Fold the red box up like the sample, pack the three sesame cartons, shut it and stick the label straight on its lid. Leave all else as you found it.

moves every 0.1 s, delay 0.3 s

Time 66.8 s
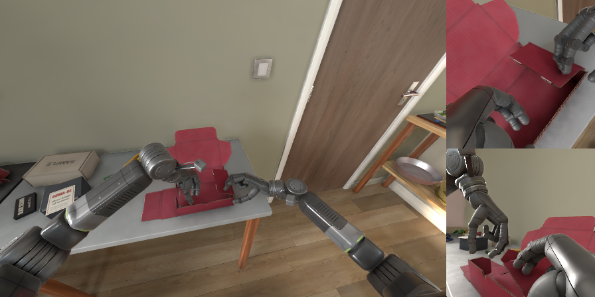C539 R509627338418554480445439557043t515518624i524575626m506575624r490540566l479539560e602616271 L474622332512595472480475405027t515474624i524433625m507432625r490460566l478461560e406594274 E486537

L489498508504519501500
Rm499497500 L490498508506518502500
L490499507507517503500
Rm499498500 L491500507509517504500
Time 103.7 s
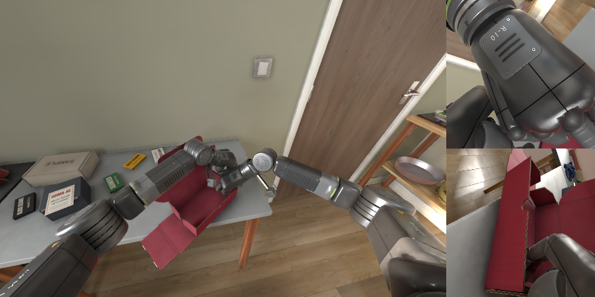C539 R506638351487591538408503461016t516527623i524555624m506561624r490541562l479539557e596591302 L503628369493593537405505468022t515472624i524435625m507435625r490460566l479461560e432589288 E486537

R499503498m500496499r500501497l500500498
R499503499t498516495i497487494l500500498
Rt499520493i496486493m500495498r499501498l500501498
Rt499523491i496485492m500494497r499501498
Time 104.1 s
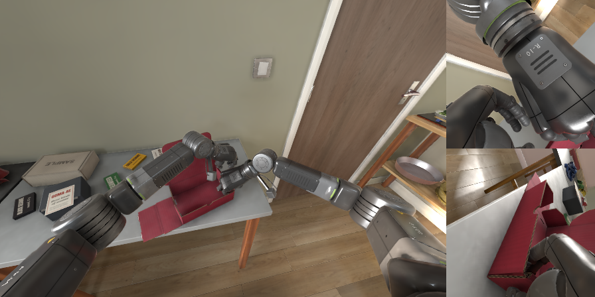C539 R506639351487591538408503461005t518533623i523552624m505554622r490541560l479540554e596592301 L503622369493593537405505468022t515472624i524435625m507435625r490460566l479461560e432586289 E486537

R500503499t500524491i496484492m500493497
Rt500527490i494482492m499491497l500501499
hold
Ri497481491
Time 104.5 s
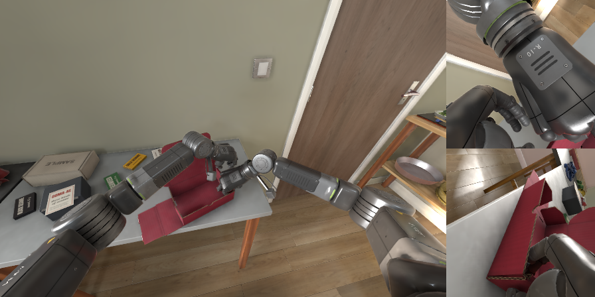C539 R506639352486591539408503461004t518533623i525550624m506554622r490543557l479541552e596592302 L503622370493593537405505468022t515472624i524435625m507435625r490460566l479461560e432586289 E486537

hold
hold
hold
hold
hold
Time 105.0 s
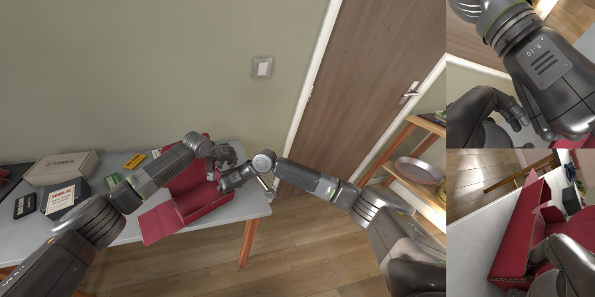C539 R506639352486591539408503461004t516533624i524550625m505553623r490543556l478542551e596592302 L503622370493593537405505468022t515472624i524435625m507435625r490460566l479461560e432586289 E486537

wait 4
R500507499t500525490i495485492m500493496
R499510499t500521493i496487494m501495498
R499512498t499518494i496488494m501497499
R499515498t499516495i496489495m500499500
R499517498t500517495i497494498m499497499
R500517499t501516495i498495498
R500516499i498496498m500498499
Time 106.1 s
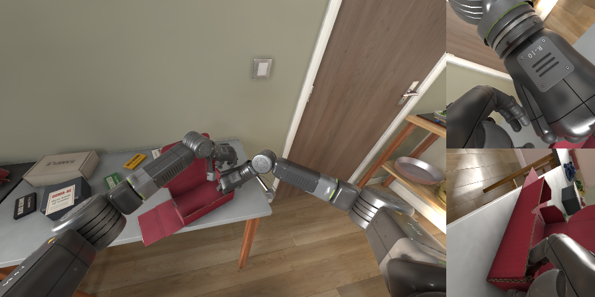C539 R505640352486591539408502461004t516532624i525549624m506553623r490543556l478542551e596592302 L503622370493593537405505468022t515472624i524435625m507435625r490460566l479461560e432586290 E486537

R500516499t503515495i498496498m500499499
R500516499t503515496
hold
hold
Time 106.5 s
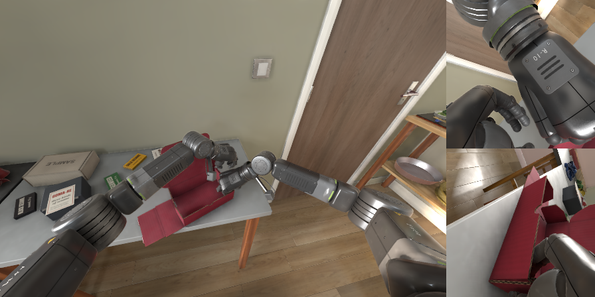C539 R505641352486591540408503461005t514531624i523548624m505552623r489543555l478542551e596593302 L503622370493593537405505468022t515472624i524435625m507435625r490460566l479461560e432586290 E486537

Rt503515496
hold
hold
R501517499497500501500t503514496
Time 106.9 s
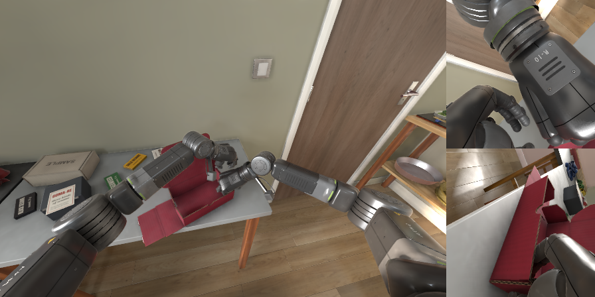C539 R505641352486591540408503461005t513530624i522548624m505552622r489543555l478542551e596593302 L503622370493593537405505468022t515472624i524435625m507435625r490460566l479461560e432586290 E486537

R501520500496500502500
R502523499497499502500
R501525499
R501525499
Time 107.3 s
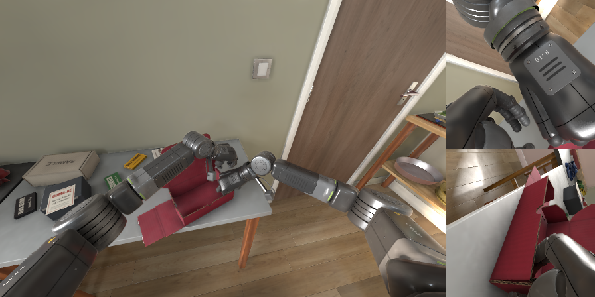C539 R505641352486591539408502461005t513530624i522548624m505552622r489543555l478542551e596593302 L503622370493593537405505468022t515472624i524435625m507435625r490460566l479461560e432586290 E486537

R499500502500500500500
hold
hold
R499502498
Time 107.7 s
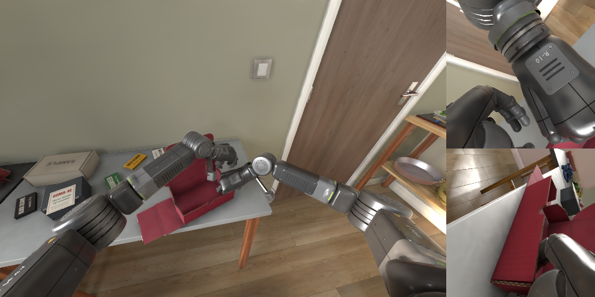C539 R505642353483590539408500461005t513529624i522548624m505552622r489543554l478542551e596594302 L503622370493593537405505468022t515472624i524435625m507435625r490460566l479461560e432586290 E486537

hold
Rt503516496i499494498m500497499 L499496497t500503500i500497500m500497500
R500502495499504500500t504526491i498490495m500493496r500499501 L494482493t500509500i500491500m500491500
R501502492499508500500t505530488i497487494m500490495 L488466486t500510500i500490500m500490500
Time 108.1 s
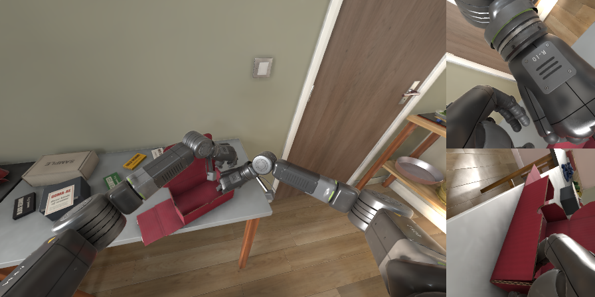C539 R505641352483590539408500461005t513531624i523549624m506553623r489543555l478542551e596594301 L503622370493593537405505468022t515472624i524435625m507435625r490460566l479461560e432586289 E486537

R501502489500511500500t505532487i496486493m499489494r500500501 L476469475503501500500
R502502489500512500500t506532487 L466485466507503499500
R502501490499511500500i494488494 L459498463508503499500
R501501490499511500500i496487494 L457500464508503499500
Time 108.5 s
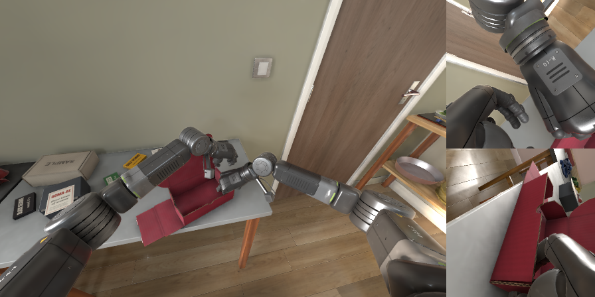C539 R505641351486591540406500466004t513531624i524548624m506552622r489543555l478542551e597594300 L501615367493593537405505468036t515478624i524428625m507428625r490460566l479461560e428584288 E486537

R502501491500512500500 L455502467508503500500
R502501491500512500500 L454505471509504501500
R502501490500512500500 L453512474509504501500
R502501491500511500500 L453519477509504502500
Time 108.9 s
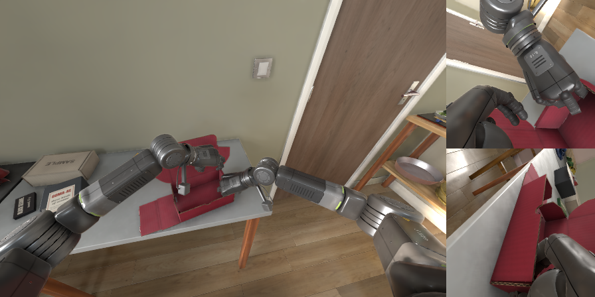C539 R506641348492591542402500481004t512531624i526547624m503552623r489544555l478542551e600594297 L486611354495588547404509473042t515482624i524425625m507425625r490460566l479461560e408589278 E486537

R501501494500508500500 L455526480509503502500
R501501497t508533486i493487494m502488494 L459528484508503502500
L473519490505502501500
L489507497
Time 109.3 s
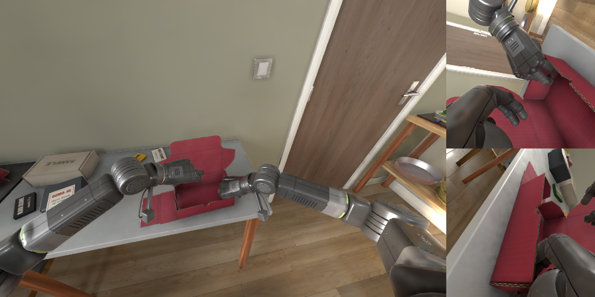C539 R508641345499590543400500497004t512531624i526546624m503552623r489544555l478542551e602596295 L467616343496581559403511479042t515482624i524425625m507425625r490460566l479461560e390593260 E486537

R501501499499500501500i494485492m500489494
hold
hold
R500501499
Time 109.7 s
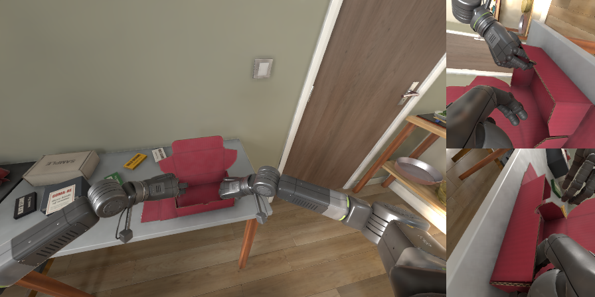C539 R508641345501590543400500500004t512531624i524547625m505552623r489544556l478542551e602597295 L456623339497576565402511483042t515482624i524425625m507425625r490460566l479461560e382594248 E486537

Rt506528490i496488494m503489493
Rt502511497i498496498m502496498
R500501498t500499500i500501500m499500500
R500502497t500499500i501501500m498502500
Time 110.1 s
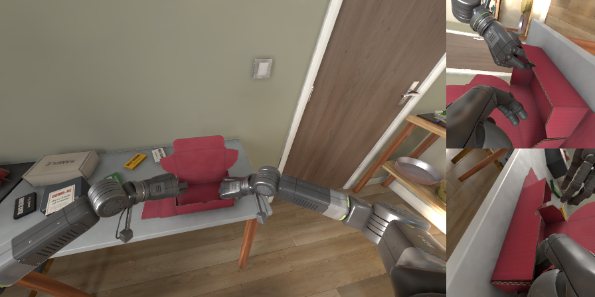C539 R508641345500591542400500500004t512530624i523547624m502551623r489544556l478542551e602597294 L456623339497576565402510483042t515482624i524425625m507425625r490460566l479461560e382594248 E486537

Rt500498500i501501500m498502500
Rt500499500i500502500m499503500
R502502498t501497500i500508500m500506501r500499502l500499501
R503502499t503495499i501515500m501510501r500499504l501498503
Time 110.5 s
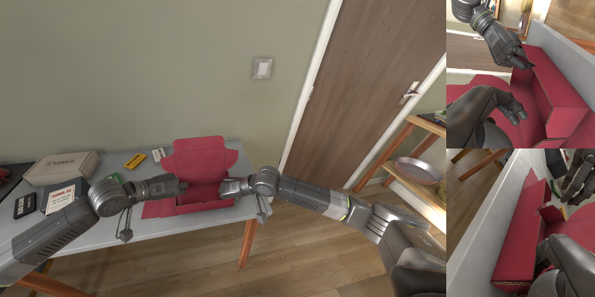C539 R508641345500591542400500500007t512528624i523549625m502552623r489544556l478542551e602597294 L456623339497576565402510483042t515482624i524425625m507425625r490460566l479461560e382594248 E486537

R504502499500500499500t503498500i501517501m502509502r501497508l501497504
R504502500t502501500i500518499m503506501r501497511l501499505
R504502501t501504500i499513499m503503501r500498511
R504496501497497498500r500500510l500500502 L500500500
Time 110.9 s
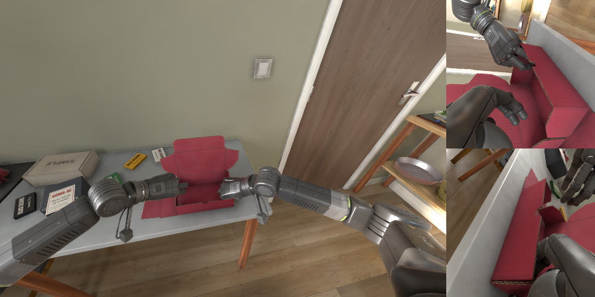C539 R508641344499591542400499500016t513525624i523555624m502559624r489543556l478541552e603597294 L456623339497576565402510483042t515482624i524425625m507425625r490460566l479461560e382594249 E486537

R503488501495493496500i500502500m502501500r500500509l500500502
R501482502492489495500i500495501r500500508
R499478502491487495500i501493502r500500501
R499473501489493498500i500493501r500500496l501500502
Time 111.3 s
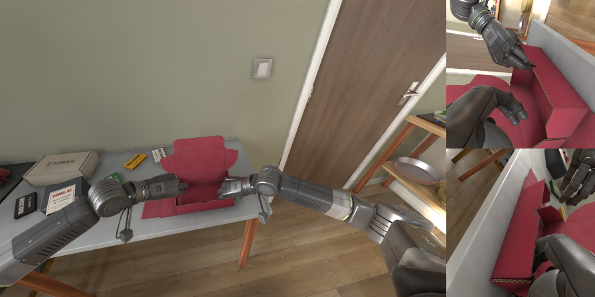C539 R509640345500591542400500499027t515527624i523573624m505565625r490540565l478540557e603595295 L456623339497576565402510483042t515482624i524425625m507425625r490460566l479461560e382594249 E486537

R500469501487502500500
R498475500488510501500r500500498
R496486499490515500500i500499500r500500498
R494493498491517499500
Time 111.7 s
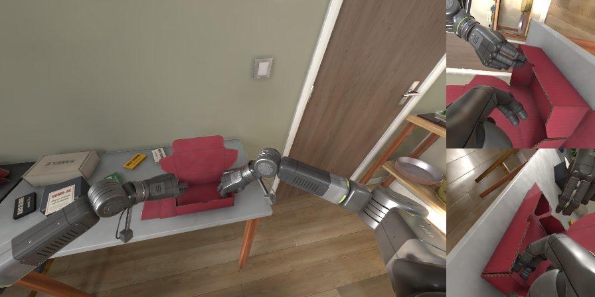C539 R509632344500595530401505485024t515528624i524568625m507565625r490540570l478539558e600589300 L456623339497576565402510483042t515482624i524425625m507425625r490460566l479461560e382594248 E486537

R494494498492517498500
R494495498492516498500
R494495498492516499500e493496506
R494496498492516499500
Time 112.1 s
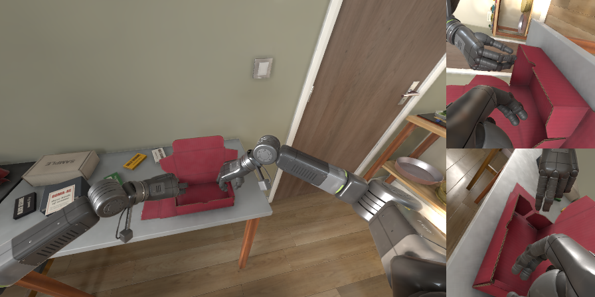C539 R508625344504599515400504502022t515528624i523565625m507565625r490540566l479539560e598588304 L456623339497576565402510483042t515482624i524425625m507425625r490460566l479461560e382594248 E486537

R494496497492516499500
R494497497492516498500
R494497498492517498500
R494498497492517498500
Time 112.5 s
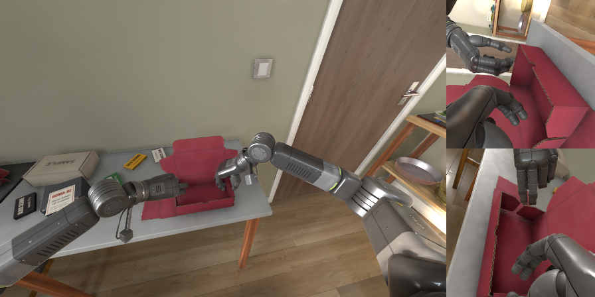C539 R506624343508600501403508525022t515528624i523565625m507565625r490540566l479539560e594587306 L456624339497576565402510483042t515482624i524425625m507425625r490460566l479461560e382594248 E486537

R494499496492516499500
R494499496493517499500
R493499496494517500500
R494500496496518500500
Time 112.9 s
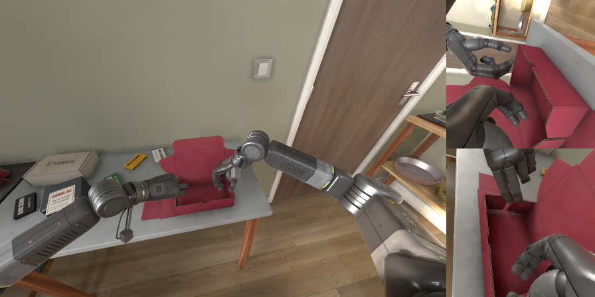C539 R503623342510599487412514545022t515528624i523565625m507565625r490540566l479539560e591587308 L456624339497576565402510483042t515482624i524425625m507425625r490460566l479461560e382594248 E486537

R494500495496518500500
R494501494496518499500
R493501494496517499500
R493502494496518499500
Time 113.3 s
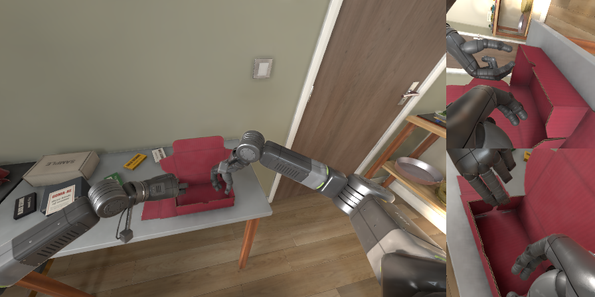C539 R501623340506597477426519564022t515528624i523565625m507565625r490540566l479539560e588589309 L456624339497576565402510483042t515482624i524425625m507425625r490460566l479461560e382594248 E486537

R493501493496518500500
R493502493496518500500
R493502493496517500500
R493503492495518499500
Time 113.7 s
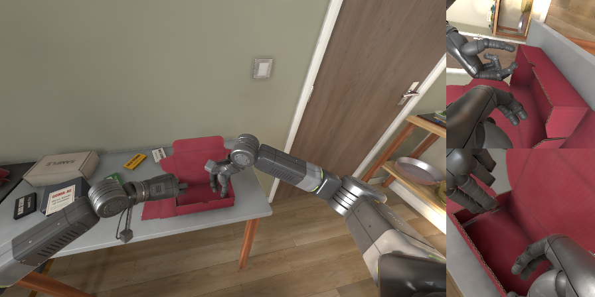C539 R498624338501596471442524578022t515528624i523565625m507565625r490540566l479539560e585590309 L456624339497576565402510483042t515482624i524425625m507425625r490460566l479461560e382594248 E486537

R494504492495517499500
R496503495497511500500
hold
R500498499
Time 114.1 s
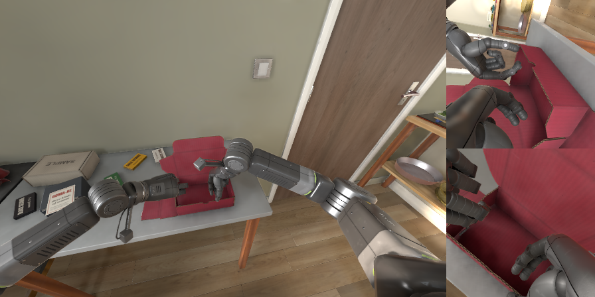C539 R494625335492593465466530589022t515528624i523565625m507565625r490540566l479539560e581593310 L456624339497576565402510483042t515482624i524425625m507425625r490460566l479461560e382594248 E486537

hold
hold
hold
hold
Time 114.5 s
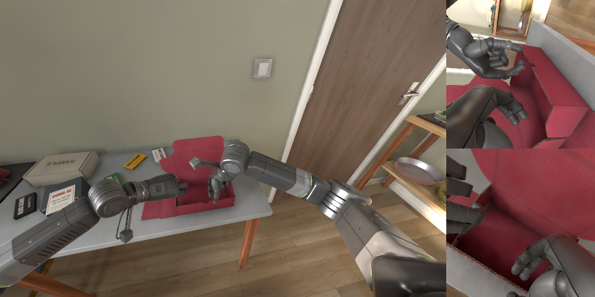C539 R493626334488593464475533591022t515528624i523565625m507565625r490540566l479539560e579594310 L456624339497576565402510483042t515482624i524425625m507425625r490460566l479461560e382594248 E486537

R501499499
L501499499
hold
R501499499
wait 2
R501510498502500500500e504502498
R501521497504500501500
R500527498
R500527501500500500500
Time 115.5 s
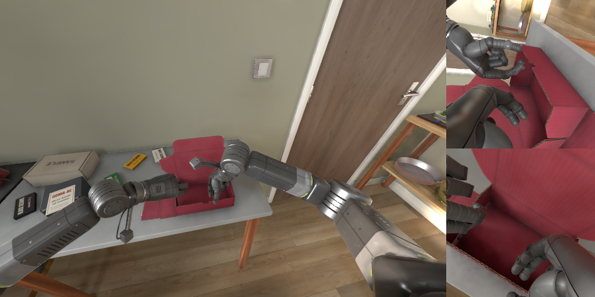C539 R493626334488593464475532591022t515528624i523565625m507565625r490540566l479539560e579594310 L456624339497576565402510483042t515482624i524425625m507425625r490460566l479461560e383594248 E486537

R499528504498500499500
R499527505497500499500 L500499500
R500517503
hold
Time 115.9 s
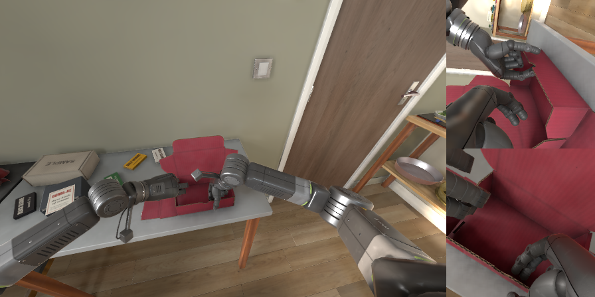C539 R493637334488593466475530592022t515528624i523565625m507565625r490540566l479539560e581598307 L456623339497576565402510483042t515482624i524425625m507425625r490460566l479461560e382594248 E486537

Rm500505503 L501499499
Ri501503501m500506503
Ri501504501m500507503
Rt500504501i500498501m500500503 L499499500498498498500
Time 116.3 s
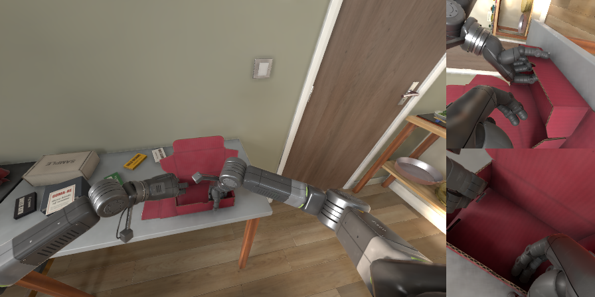C539 R493642336488593465475532591019t515528624i523563625m506561623r490540566l479539560e580600306 L456623339497576565402510483042t515482624i524425625m507425625r490460566l479461560e383594249 E486537

L497498500494494494500
Rt500500501i500497501m500499502 L495498500491490491500
Rt500499499i500495500m500498501 L494498500490489490500
Rt500499499i500495500m500497501 L494498500490489490500
Ri500495500 L494498500490489490500
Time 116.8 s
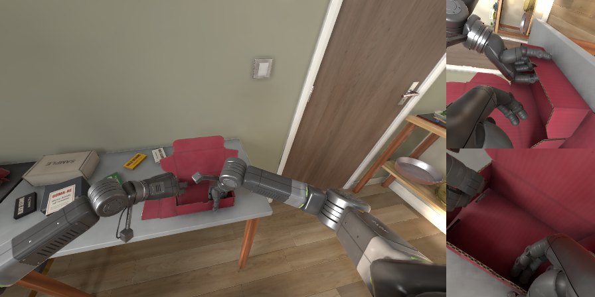C539 R493642336488593465475531592016t515529625i523561625m506559624r490540566l479539560e580600306 L456623339497578562403513479042t515482624i524425625m507425625r490460566l479461560e383594248 E486537

R501504497i500495500m500498502 L494499500490489490500e498498498
Ri500495500m500498501 L494499500490490490500e498498498
R501505497m500498502 L493498500489490490500
R501508498t500505500i500499500m500502501 L494498499489489490500
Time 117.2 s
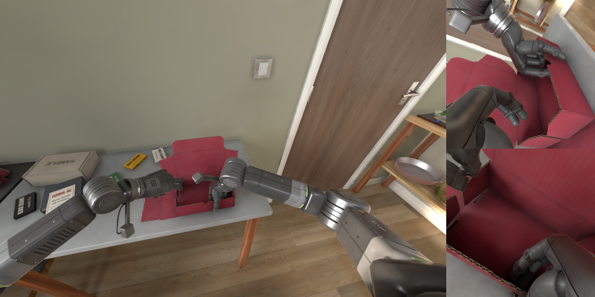C539 R493642336488593465475531592012t515528624i523556625m506554624r490540566l479539560e580600306 L453623339501587550411523461042t515482624i524425625m507425625r490460566l479461560e383595247 E486537

R501511498t501512497i499497498m500500499r500500498l500500498 L494498500490489490500
R501514498t502520494i498495497m500498498r500500497 L494499500490489490500
R502515498t502521493i499495497m500498499l500500497 L493499500490489490500
R502513499r500500497 L493500501490489490500
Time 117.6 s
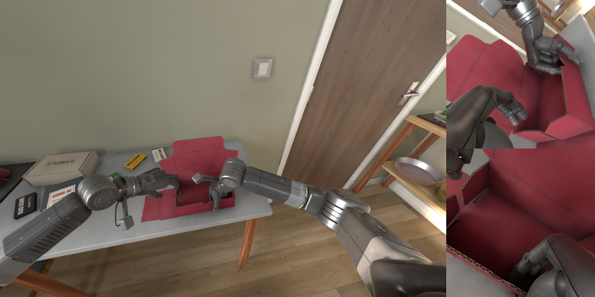C539 R493643336488593465475531592007t515527624i523550625m506549623r490540566l479539560e580600306 L451623338507593537421528445042t515482624i524425625m507425625r490460566l479461560e382595247 E486537

Rr500500497l501500498 L493500502489490490500
Rr500500497l501501498 L493500502489489490500
L493500501490489490500
Rr500500497l500500498 L493500501490489490500
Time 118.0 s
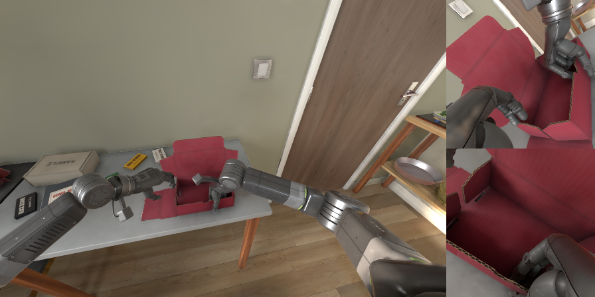C539 R492644337488593465474531592000t515531623i522545622m506545619r490540563l479539557e579601306 L448623338516595526436530430042t515482624i524425625m507425625r490460566l479461560e382595246 E486537

L493500501490489490500
Rr500501497l500500498 L494500501489490490500
L495501501491492492500
L497500502496496496500
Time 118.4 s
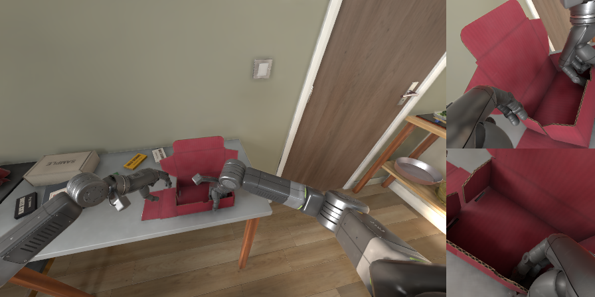C539 R492644337488593465474531592000t515531623i522544622m506545619r491540560l479540555e579601306 L446623338528595515452527417042t515482624i524425625m507425625r490460566l479461560e382596245 E486537

Rr499501499l500501498
hold
hold
Rr500501499l500501499
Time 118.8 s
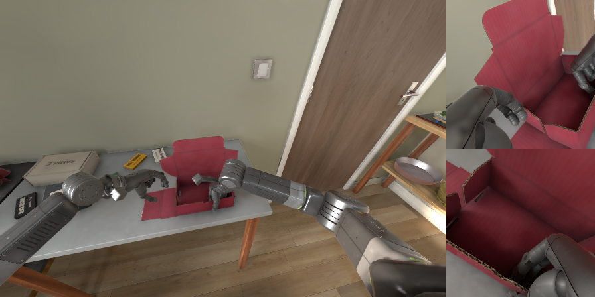C539 R492644337488593465474531592000t515531623i522544622m506545619r491541557l479540553e579601306 L444623337537593508464522409042t515482624i524425625m507425625r490460566l479461560e381596244 E486537

hold
L501500503
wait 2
L500501502
hold
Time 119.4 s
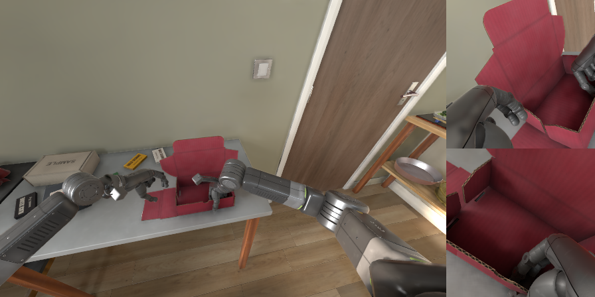C539 R492644337488593465474531592000t515531623i522544622m506545619r490542556l478542551e579601306 L444623338537593508464522409042t515482624i524425625m507425625r490460566l479461560e381596244 E486537

hold
L499501494497494495500
L498503486494488491500
L494506482493485489500
L489507483493485489500
L484509484492485489500
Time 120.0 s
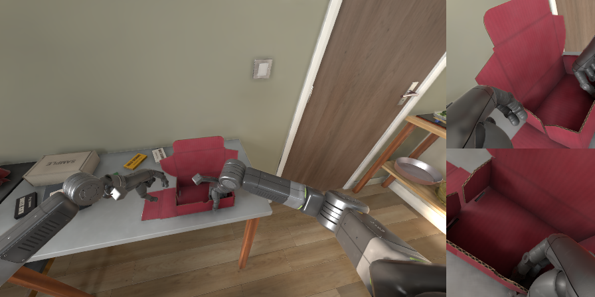C539 R492644336488593465474531592000t515531623i522544622m506545619r490542556l478542551e579601306 L444624337539592508467522408042t515482624i524425625m507425625r490460566l479461560e381597243 E486537

L481511486492485489500
L478513487493486489500
L475513488493486489500
L472513490493485489500
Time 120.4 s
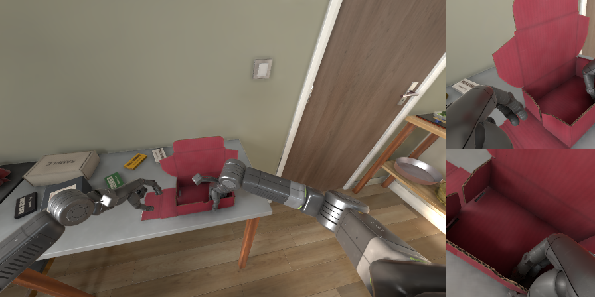C539 R492644337488593465474531592000t515531623i522544622m506545619r490542556l478542551e579601306 L440626330551586509491515402042t515482624i524425625m507425625r490460566l479461560e378597232 E486537

R502510499 L470514492493486490500
R501500502495500499500 L468514494495491493500
R501488506492500498500 L469512495
R499477510490500498500 L481507498
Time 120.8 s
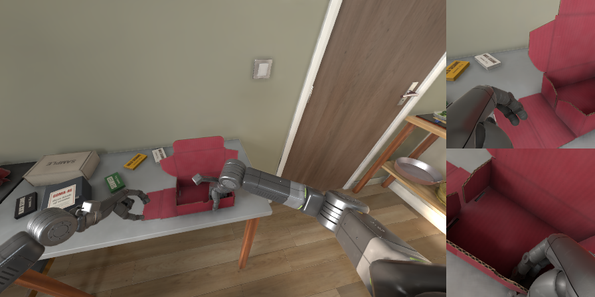C539 R492644337488593465475531592000t515531623i522544622m506545619r490542556l478542551e580601306 L430631324562577512513505401042t515482624i524425625m507425625r490460566l479461560e375595221 E486537

R499470510490500498500t501512497r500501500 L493503498
R499468509491500499500t501508498i499497499
R500470508492500499500t500507498
R500480505494500499500t500510498i498493498m500496499
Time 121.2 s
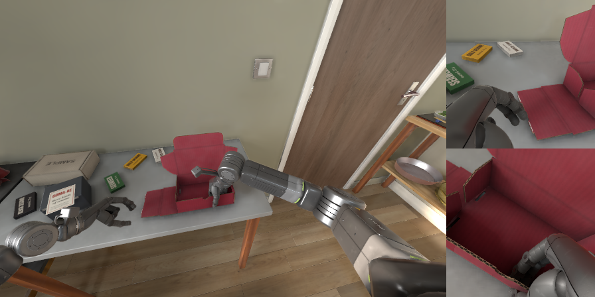C539 R493639338491590457476540589000t515534623i523548623m506548621r490542556l478542551e577598308 L419636321566574514521500402042t515482624i524425625m507425625r490460566l479461560e373592215 E486537

hold
R501498500500500500500t500512497i498492497
Rt500515495i498492497m499496498
R501499499t501517494i497491496
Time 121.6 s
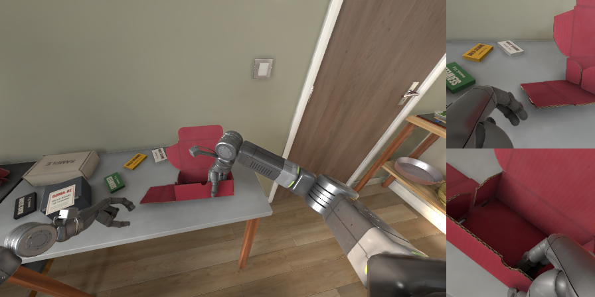C539 R492628341492585447476550583000t516534623i523548624m506547622r490543556l478542550e572593313 L419636321566574514521500402042t515482624i524425625m507425625r490460566l479461560e373592214 E486537

hold
R501500499t501519494i497490496m500494498
Rm500494497 L502498498
R502500500e502497501
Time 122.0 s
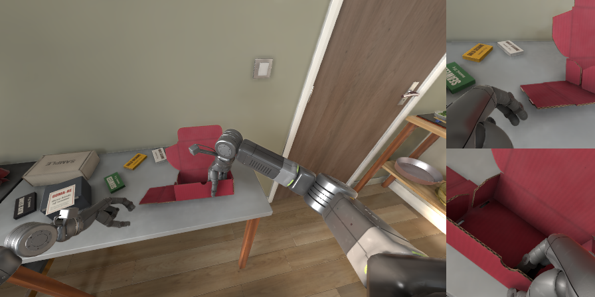C539 R492628341492585447476550583000t516533624i523547624m506546622r490543556l478542550e572592313 L419636321566574514521500402042t515482624i524425625m507425625r490460566l479461560e373592214 E486537

hold
hold
hold
L507503500500502500500
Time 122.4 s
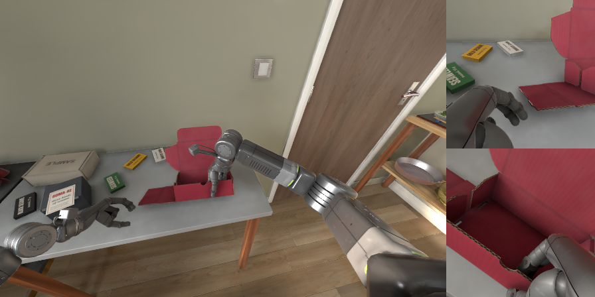C539 R492628341493585447476550583000t516533625i525546624m507545622r490543556l478542550e572592313 L419636321566574514521500402042t515482624i524425625m507425625r490460566l479461560e373591214 E486537

R501499499 L512506501500504500500
L516505502500504500500
R501501499 L516500502
R502508497503500501500 L514497502502502500500
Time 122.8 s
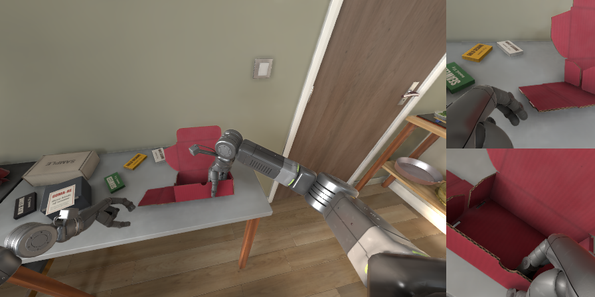C539 R492628341493585447476550583000t516532625i525546624m507545622r490543556l478542550e572592313 L419636321566574514521500402042t515482624i524425625m507425625r490460566l479461560e373592215 E486537

R502516493506500502500 L511495501503502498500e500501503
R501520490507500502500 L512495500504503497500
R501522491507500501500 L510495500504503497500
R502522492506500501500 L509494501503503498500
